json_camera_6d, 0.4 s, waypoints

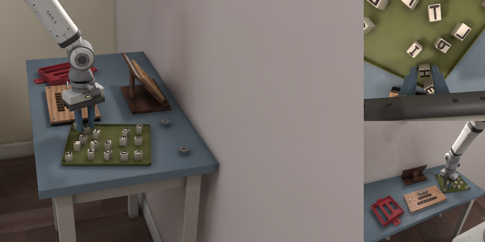R -284 14 1381, -4 87 49, -78 28 -56, 26. Base. Camera 1596, 5 -87 -49
{"arm": {"position": [-0.284, 0.014, 1.381], "rotation": [0.627, 0.408, -0.664, -0.778, 0.280, -0.562], "gripper": 0.026}, "base": [0.000, 0.000, 0.000]}

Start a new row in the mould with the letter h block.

{"arm": {"position": [-0.284, 0.015, 1.381], "rotation": [0.627, 0.408, -0.664, -0.778, 0.281, -0.562], "gripper": 0.012}, "base": [0.000, 0.000, 0.000]}
